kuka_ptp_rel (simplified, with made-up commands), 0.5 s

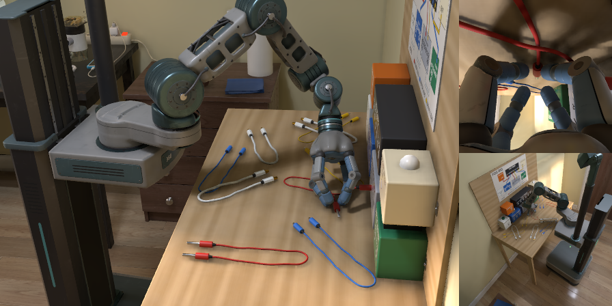R joints 17 -55 50 103 50 36 42, 592 -36 810, 17 -66 -73, 81 -33 49, 30, tips 0 -25 157, 23 0 156, 0 24 157, -24 0 157. Torso joints 560. Base. Camera 676 -1212 1551, -24 85 -47, 97 25 -5

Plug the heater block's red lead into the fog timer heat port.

PTP_REL {A1 -0.10, A2 0.19, A3 1.32, A4 -0.38, A5 -0.53, A6 -0.67, A7 0.83}
GRIP(0.4)
SET_thumb({thumb_x 0.0, thumb_y 28.5, thumb_z -15.8})
SET_index({index_x -44.2, index_y 0.0, index_z -26.6})
SET_middle({middle_x 0.0, middle_y -41.9, middle_z -26.6})
SET_ring({ring_x 41.8, ring_y 0.0, ring_z -26.6})
